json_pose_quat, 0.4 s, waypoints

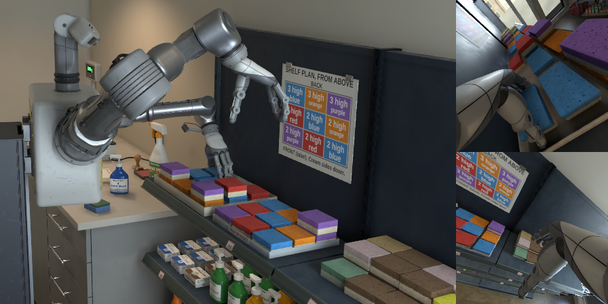R 465 -313 417, 0 0 -100, 100 0 0, 104, tips 9 -10 133, 25 112 135, 7 113 135, -11 113 131. L 622 518 31, 8 1 -100, -16 99 0, 104, tips 9 12 132, 25 -113 135, 7 -110 136, -12 -109 131. Base. Camera -84 -1800 733, 30 92 -25, 95 -30 3
{"right": {"position": [0.465, -0.313, 0.417], "rotation": [0.000, -0.707, -0.707, 0.001], "gripper": 0.104, "thumb": [0.009, -0.010, 0.133], "index": [0.025, 0.112, 0.135], "middle": [0.007, 0.113, 0.135], "ring": [-0.011, 0.113, 0.131]}, "left": {"position": [0.622, 0.518, 0.031], "rotation": [0.040, -0.081, 0.996, 0.001], "gripper": 0.104, "thumb": [0.009, 0.012, 0.132], "index": [0.025, -0.113, 0.135], "middle": [0.007, -0.110, 0.136], "ring": [-0.012, -0.109, 0.131]}, "base": [0.000, 0.000, 0.000]}

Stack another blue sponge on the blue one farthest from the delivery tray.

{"left": {"position": [0.622, 0.518, 0.045], "rotation": [0.040, -0.078, 0.996, 0.000], "gripper": 0.088, "thumb": [0.010, 0.002, 0.135], "index": [0.024, -0.110, 0.135], "middle": [0.007, -0.109, 0.136], "ring": [-0.012, -0.107, 0.132]}}
